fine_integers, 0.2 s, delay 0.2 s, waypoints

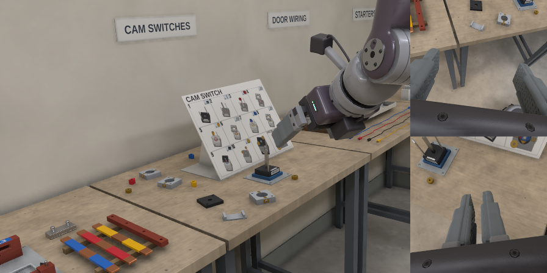R 451 -458 202, 72 18 -67, 25 -97 1, 13. L 404 248 290, 62 -53 -58, -66 -75 -2, 94. Base. Camera 240 900 466, 46 -85 -25, -88 -46 -8
45117,-45795,20219,-27637,-3582,-12371,1295,40394,24753,29023,23777,-9199,12360,9400,0,0,0

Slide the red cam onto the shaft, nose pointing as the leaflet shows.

45436,-45891,20020,-27608,-3735,-12271,1235,40738,24637,28913,23790,-9209,12324,9400,4781,-1191,-335
